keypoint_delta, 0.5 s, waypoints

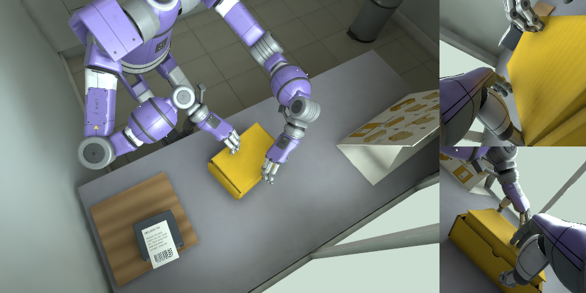R 46 839 401, 24 96 -16, 80 -29 -52, 56, tips 15 12 124, 21 82 125, 4 83 125, -13 82 122. L 210 869 318, 12 92 -36, 74 16 65, 86, tips 16 3 124, 21 -97 125, 4 -97 125, -13 -98 122. Base. Camera 935, 2 91 42, 100 -3 0

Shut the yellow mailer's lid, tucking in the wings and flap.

R529511484438486539436533541t500500500i500499500m500497500r500500500 L500500500504501503497499497t500501500i500499500m500500500r500500500 B500500500
